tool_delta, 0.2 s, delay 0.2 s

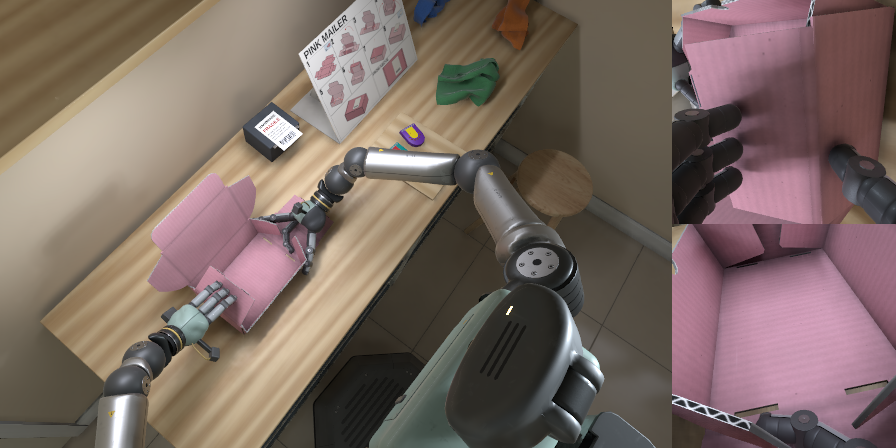R -80 1152 432, -61 41 -68, -72 7 69, 126, tips 0 -85 140, 23 103 129, 0 104 128, -23 -11 129. L -221 1085 273, 41 63 66, -52 76 -40, 55, tips 0 38 145, 23 -35 147, 0 -34 146, -23 -34 146. Base. Camera 1999, 5 91 40, 100 -5 0

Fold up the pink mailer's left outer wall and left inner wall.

R500498508508500497500t500503501i500496503m500499500r500504503 L499500501500500500499t500498500i500501500m500500500r500500500 B500500500
